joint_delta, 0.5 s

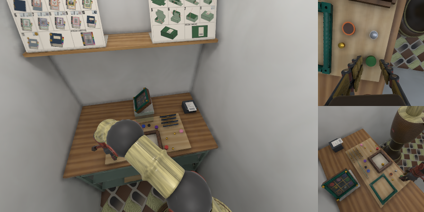R joints -58 43 23 75 0 38 119, 380 571 61, 0 -1 -100, -87 -50 1, 46. Torso joints 338. Base. Camera 55 209 988, 67 7 -74, 12 -99 1

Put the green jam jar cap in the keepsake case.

R500517504491500488500500 B500500500
